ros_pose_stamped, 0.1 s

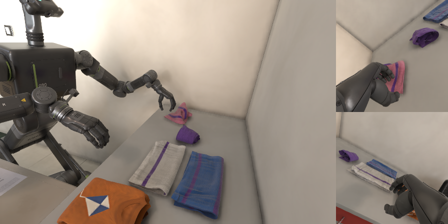R 505 -111 923, 30 25 -92, 93 13 34, 40, tips 15 19 124, 21 74 125, 4 74 125, -13 75 122, -28 76 110. L 499 441 865, 8 3 -100, -95 -29 -9, 39, tips 15 -20 124, 21 -74 125, 4 -74 125, -13 -75 122, -27 -76 109. Base. Camera 954 -517 1304, -38 83 -40, 89 45 9
right_pose: {position: {x: 0.5052, y: -0.1114, z: 0.9225}, orientation: {x: 0.631, y: 0.750, z: 0.195, w: 0.034}}
right_gripper: {position: 0.0399}
right_thumb: {thumb_x: 0.0146, thumb_y: 0.0192, thumb_z: 0.1244}
right_index: {index_x: 0.0210, index_y: 0.0741, index_z: 0.1253}
right_middle: {middle_x: 0.0037, middle_y: 0.0742, middle_z: 0.1253}
right_ring: {ring_x: -0.0128, ring_y: 0.0747, ring_z: 0.1219}
right_little: {little_x: -0.0279, little_y: 0.0765, little_z: 0.1097}
left_pose: {position: {x: 0.4993, y: 0.4413, z: 0.8651}, orientation: {x: -0.802, y: 0.596, z: -0.025, w: 0.035}}
left_gripper: {position: 0.0392}
left_thumb: {thumb_x: 0.0146, thumb_y: -0.0199, thumb_z: 0.1241}
left_index: {index_x: 0.0212, index_y: -0.0740, index_z: 0.1249}
left_middle: {middle_x: 0.0036, middle_y: -0.0742, middle_z: 0.1253}
left_ring: {ring_x: -0.0128, ring_y: -0.0748, ring_z: 0.1219}
left_little: {little_x: -0.0274, little_y: -0.0765, little_z: 0.1091}
base: {forward: 0.0000, left: 0.0000, turn_left: 0.000}

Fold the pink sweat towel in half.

right_pose: {position: {x: 0.5052, y: -0.1112, z: 0.9226}, orientation: {x: 0.631, y: 0.750, z: 0.196, w: 0.034}}
right_gripper: {position: 0.0400}
right_thumb: {thumb_x: 0.0148, thumb_y: 0.0199, thumb_z: 0.1244}
right_index: {index_x: 0.0210, index_y: 0.0742, index_z: 0.1253}
right_ring: {ring_x: -0.0128, ring_y: 0.0748, ring_z: 0.1219}
right_little: {little_x: -0.0279, little_y: 0.0759, little_z: 0.1097}
left_pose: {position: {x: 0.4997, y: 0.4422, z: 0.8588}, orientation: {x: -0.804, y: 0.593, z: -0.022, w: 0.031}}
left_gripper: {position: 0.0395}
left_thumb: {thumb_x: 0.0148, thumb_y: -0.0205, thumb_z: 0.1241}
left_index: {index_x: 0.0211, index_y: -0.0732, index_z: 0.1249}
left_ring: {ring_x: -0.0127, ring_y: -0.0741, ring_z: 0.1219}
base: {forward: 0.0001, left: 0.0000, turn_left: 0.000}
